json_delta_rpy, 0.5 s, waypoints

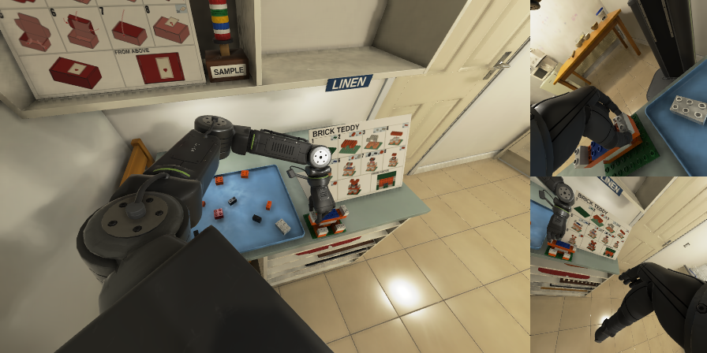R 352 -241 366, 0 0 -100, 92 39 0, 81, tips 13 -10 103, 18 89 104, 3 90 105, -11 90 102, -24 88 86. L 433 132 85, 0 0 -100, 53 84 0, 20, tips 12 -17 104, 13 -60 105, 5 -38 53, -8 -36 48, -18 -35 42. Base. Head 43 49. Camera 111 53 611, 48 45 -75, 68 -73 0

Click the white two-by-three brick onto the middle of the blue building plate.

{"right": {"position": {"x": -0.6, "y": 0.0, "z": 0.1}, "rotation": {"roll": 0.1, "pitch": 0.0, "yaw": 0.0}, "thumb": {"thumb_x": 0.0, "thumb_y": 0.1, "thumb_z": 0.0}}, "left": {"position": {"x": -1.2, "y": 1.0, "z": 22.9}, "rotation": {"roll": 0.1, "pitch": 0.0, "yaw": 8.5}, "grip": 0.34, "thumb": {"thumb_x": 0.9, "thumb_y": 5.5, "thumb_z": 0.0}, "index": {"index_x": 0.0, "index_y": -5.9, "index_z": 0.0}, "middle": {"middle_x": 0.0, "middle_y": 1.4, "middle_z": 8.0}, "ring": {"ring_x": 0.0, "ring_y": 1.0, "ring_z": 4.0}, "little": {"little_x": 0.5, "little_y": 1.5, "little_z": 4.1}}, "base": {"forward": 0.0, "left": -0.2, "turn_left": 0.0}, "head": {"pan": -0.1, "tilt": 0.0}}
